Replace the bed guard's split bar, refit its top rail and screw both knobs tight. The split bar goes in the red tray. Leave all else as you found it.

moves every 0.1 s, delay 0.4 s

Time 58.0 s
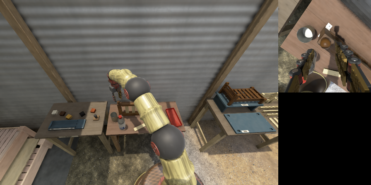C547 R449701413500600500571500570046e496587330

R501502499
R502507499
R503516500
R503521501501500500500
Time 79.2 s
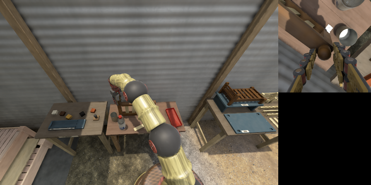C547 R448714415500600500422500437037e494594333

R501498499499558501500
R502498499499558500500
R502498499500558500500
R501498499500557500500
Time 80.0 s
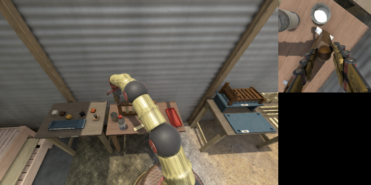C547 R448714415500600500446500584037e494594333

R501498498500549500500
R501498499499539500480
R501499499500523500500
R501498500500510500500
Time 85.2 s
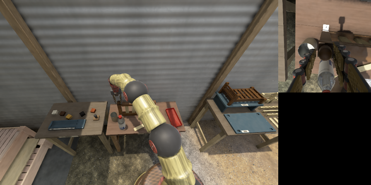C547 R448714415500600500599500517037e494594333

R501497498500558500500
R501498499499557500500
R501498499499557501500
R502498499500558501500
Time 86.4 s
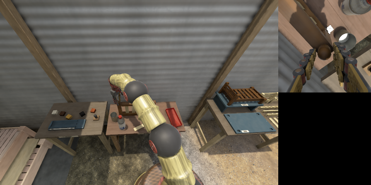C547 R447714415500600500437500423037e494595333

R502498498499557501500
R501498498499558501500
R501498499499558500500
R501498499500558500500
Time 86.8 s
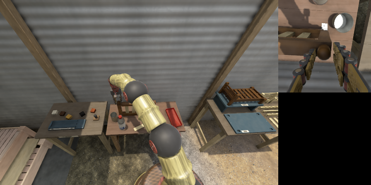C547 R447714415500600501400500495037e494594333

R501498499500557501500
R501497499500557501500
R502497499500558501500
R501498499500558500500
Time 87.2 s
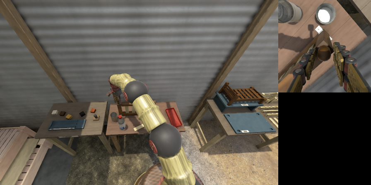C547 R447714415500600500429500571037e494595333

R501499499499556500500
R501499499499549501500
R501498499500539501480
R501497499501523500500
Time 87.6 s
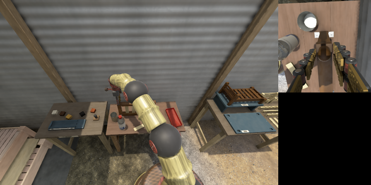C547 R448713415500600500505500600037e494594333

R501497498500509500500
R501498498500502500500
hold
hold
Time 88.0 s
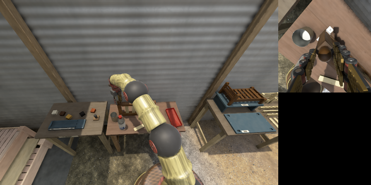C547 R448714415500600500569500573037e494595333

R501498499
hold
hold
R501498499500488500500
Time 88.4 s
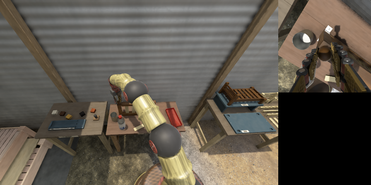C547 R447713415500600500575500567028e494594333

R501498499500475500500
R501498499500460500500
R501498499501449500500
R501498499501444500500
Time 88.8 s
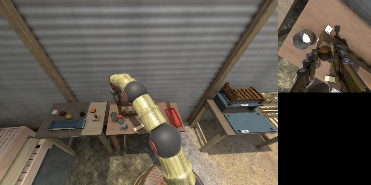C547 R447713415500600500574500567027e494594333

R501498499501443500500
R501498500501442500500
R501498500501442500500
R501498500502442500500
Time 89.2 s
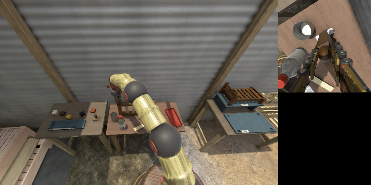C547 R447713415500600500530500595027e494594333

R501498500502442500500
R501498500502442500500
R500498500502443500500
R500498501501443501500
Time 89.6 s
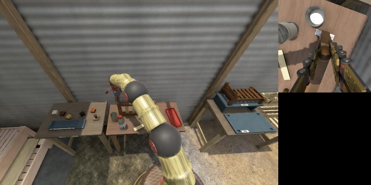C547 R447713415500600499450501587027e494595334

R500498501501442501500
R500498501501442501500
R500498501501442501500
R499498500501442501500
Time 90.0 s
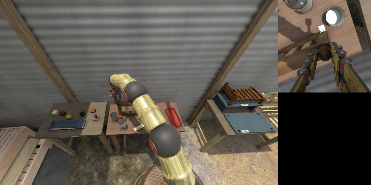C547 R448713415501600499402501522027e494595334

R499498500501442501500
R499498500501443501500
R499498500501443501500
R499498500501442501500
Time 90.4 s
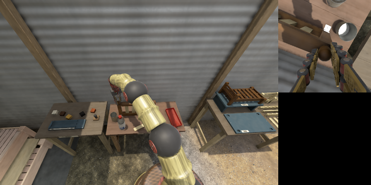C547 R448713415501600499419500442027e494595334

R499498499501442501500
R499498499501442501500
R499498499501442501500
R499498499501442501500
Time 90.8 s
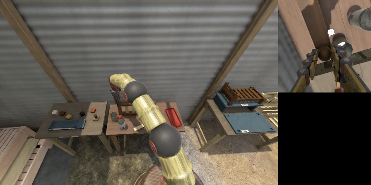C547 R448713415501600499488499401027e494595334

R499498498501443501500
R500498498501443501500
R500498498501444500500
R500498498501453500500
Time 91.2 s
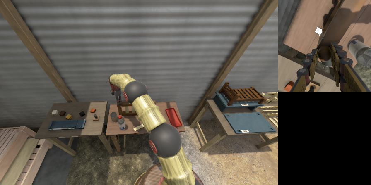C547 R448713415500600500566499425027e494595334

R500498498501465501510
R500498498500481501500
hold
hold
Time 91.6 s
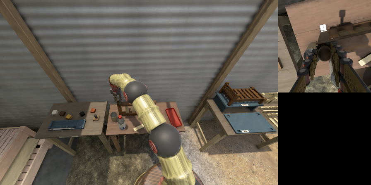C547 R448713415501600500600499497027e494595333

R501498498500503500500
R502498499500509500500
R502498499500518501500
R502498499500534501500
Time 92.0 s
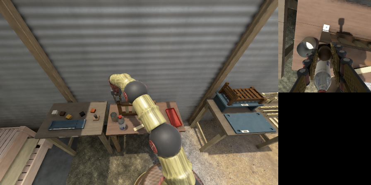C547 R447713415500600500596500529028e494595333

R502498499500549500500
R501498499500556500500
R500498499500557500500
R501498499500558501500
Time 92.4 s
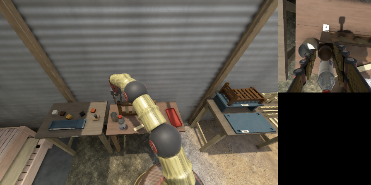C547 R448713415500600500599500517037e494594333

R501498499500558501500
R502498499499558501500
R501498499499557500500
R501498499500557500500
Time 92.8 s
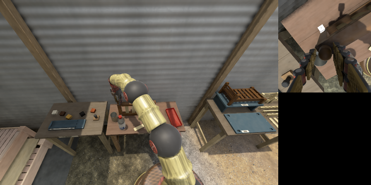C547 R447713415500600500583500445037e494594333

R501498499500558500500
R502498499500558501500
R502498499499558501500
R501498498499558501500
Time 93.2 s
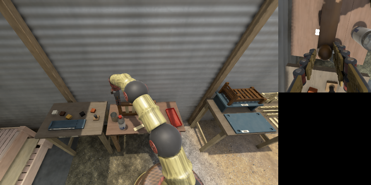C547 R447713415500600500515500401037e494595333

R501497499500557500500
R501498499500557500500
R501498499500558501500
R501498499499558501500
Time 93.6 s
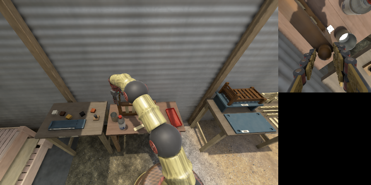C547 R448713415500600500436500423037e494594333

R502498499499557501500
R502498499500557500500
R501498498500558500500
R500498498500558501500
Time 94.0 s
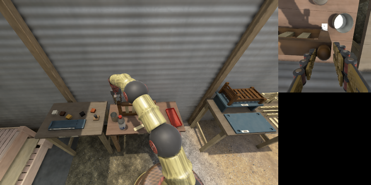C547 R447713415500600500400500495037e494594333

R501498499500558501500
R502498499500558501500
R502497499499557501500
R501498499499557501500
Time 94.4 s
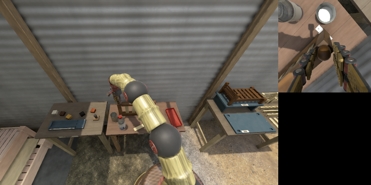C547 R448713415500600500422500563037e494594333

R501498499500556500500
R501498499500549500500
R501498499500540500480
R501498499500524500500
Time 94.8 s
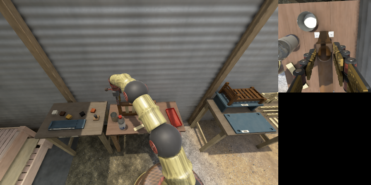C547 R448713415500600500505500600037e494594333

R501498499500509500500
R501498499
Re498503505
hold
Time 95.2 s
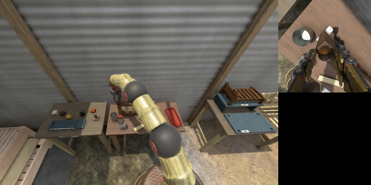C547 R448713415500600500569500573037e494594333

hold
hold
hold
R501498498500490500500
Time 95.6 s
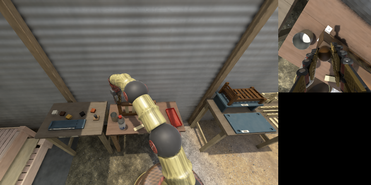C547 R447713415500600500574500567027e494594333

R501497498500478500500
R501496498500465500500
R502496498501456500500
R502495499501451500500
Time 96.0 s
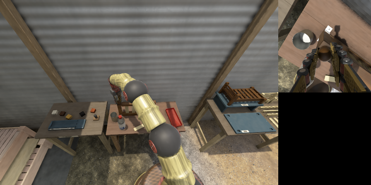C547 R447713415500600500574500567026e494594333

R502494499501450500500
R502494499501449500500
R501496499500449499500
R501498500500450499500
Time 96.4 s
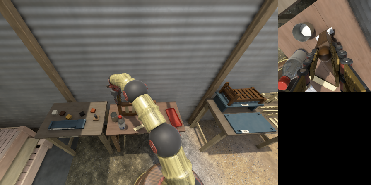C547 R448713414500600500537500593026e494593333

R501499500500450500500
R501498499501449500500
R502498499501449500500
R501498498501450500500
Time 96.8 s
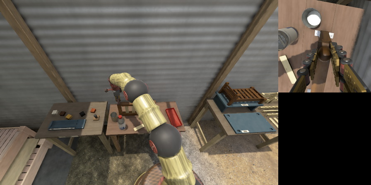C547 R448712415500600500465500594026e494593333

R501498499500450500500
R501498499500449499500
R501498499500451499500
R501498499501460500500
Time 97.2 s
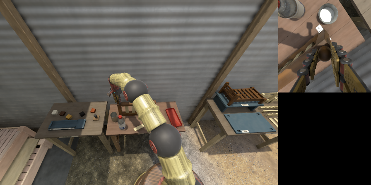C547 R448712415500600500411500546026e494593333

R502498499501471500500
R502498499500484500500
hold
hold
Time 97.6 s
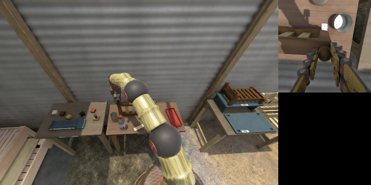C547 R447712415500600500403500476026e494593333

hold
R501493499500498500500
R502487498500496500500
R506483495501494500500
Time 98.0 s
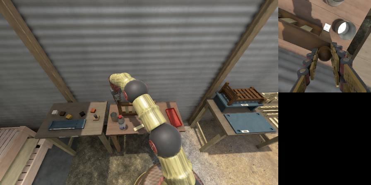C547 R448712415500600500413500451026e494593333

R513485490500491500500
R523489483500488500500
R533493476500486500500
R542498470500484500500
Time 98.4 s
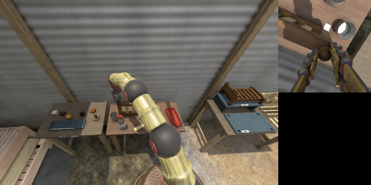C547 R448710415500600500414500448026e495592332

R544501468500481500500
R542513470499479499500
R536525474499478499500
R527541482499478499500
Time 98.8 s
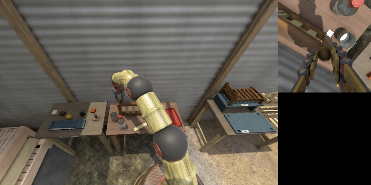C547 R456706408500600501424500435026e500582328

R518549490500479499500
R512554495500480499500
R509554497501481500500
R508554497501481501500
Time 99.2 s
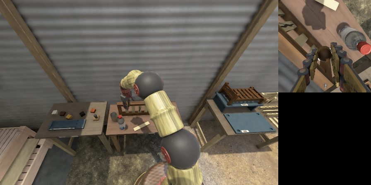C547 R472712397500600500446500416026e507575324

R507553497501481501500
R507548497501483500500
R506542497502486500500
R504533498501489501500
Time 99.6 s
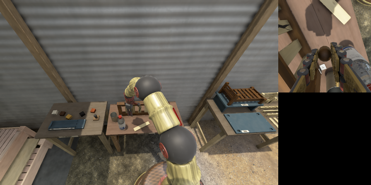C547 R478734394501600499473499404026e506586330

R503525498501492501500
R503517499501495500500
R502513499
R501510499
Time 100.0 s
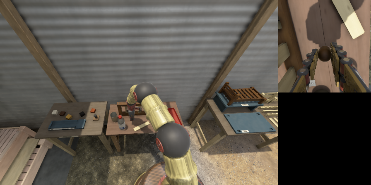C547 R481755393500600500498500400026e505600336

R501508499
hold
R501504500
hold
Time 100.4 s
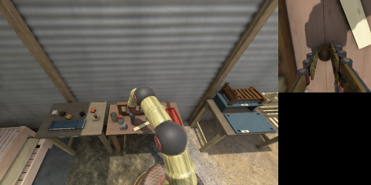C547 R481765393500600500506500400026e504607339

R501504499500500500500
R501504499500500500517
hold
hold
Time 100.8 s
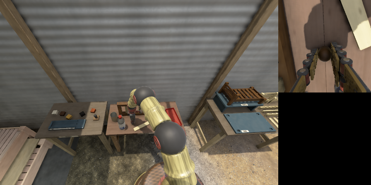C547 R481766393500600500506500400026e504609340

hold
hold
R501500499
hold
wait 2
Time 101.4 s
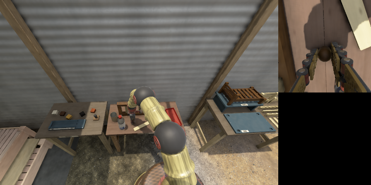C547 R481767393500600500506500400030e504610340

hold
hold
R501493500
R501485500
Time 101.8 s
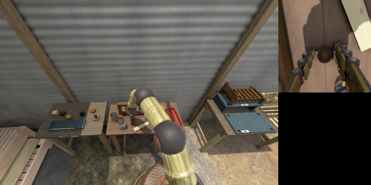C547 R482767392500600500506500400043e504609340

R501473500
R502462499500500500510
R503452499
R503445499
R503442499
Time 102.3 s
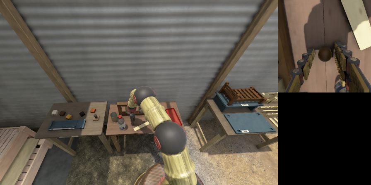C547 R482765392500600500506500400043e504607339

R503442500
R503443502
R504443505
R507446514
